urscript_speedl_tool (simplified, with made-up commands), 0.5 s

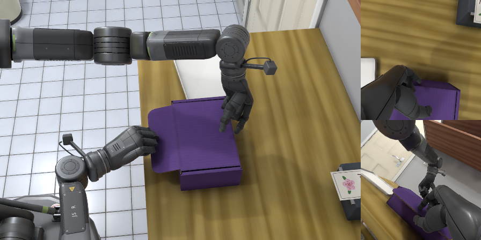R -75 942 636, 63 67 40, 57 -74 36, 5, tips 15 32 125, 15 62 126, 6 43 75, -10 40 66, -21 39 59. L 128 911 658, -33 66 -67, -57 -71 -42, 39, tips 15 -9 125, 15 -84 126, 6 -44 74, -10 -40 66, -21 -39 60. Base. Camera 1013, 0 80 60, 100 0 0

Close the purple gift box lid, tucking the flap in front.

right: speedl(in_tool([-0.015, -0.019, 0.059, -0.30, 0.00, 0.01]), a=5)
right: rq_move(247)
right: set_thumb([0.000, 0.000, 0.000])
right: set_index([0.002, -0.002, 0.000])
right: set_middle([0.000, 0.000, 0.000])
right: set_ring([0.000, 0.000, 0.000])
right: set_little([0.000, 0.000, 0.000])
left: speedl(in_tool([-0.002, 0.004, 0.003, -0.01, 0.00, 0.01]), a=5)
left: rq_move(150)
left: set_thumb([0.000, 0.000, 0.000])
left: set_index([0.000, 0.000, 0.000])
left: set_middle([0.000, 0.000, 0.000])
left: set_ring([0.000, 0.000, 0.000])
left: set_little([0.000, 0.000, 0.000])
set_base([0.000, 0.000, 0.000])
